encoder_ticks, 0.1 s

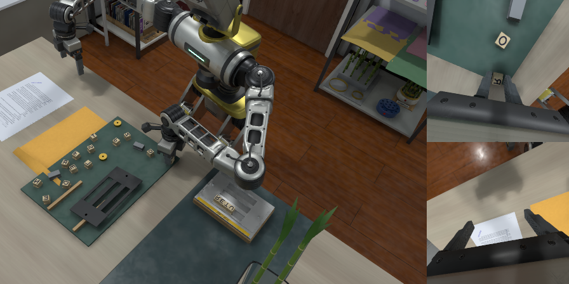R joints 98 87 -93 115 -88 94 -150, 350 -400 121, 0 0 -100, 3 100 0, 110. L joints 73 41 -88 129 -105 91 21, 308 113 28, 0 0 -100, -92 -39 0, 27. Torso joints 301. Base. Camera 846 677 1075, -52 -38 -77, -70 70 13
3158,3034,991,3355,1051,3117,340,110,2883,2510,1047,3516,851,3083,2286,27,301,0,0,2048

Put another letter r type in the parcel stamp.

3158,3034,991,3355,1051,3117,340,110,2883,2510,1047,3516,851,3083,2286,13,301,0,0,2048
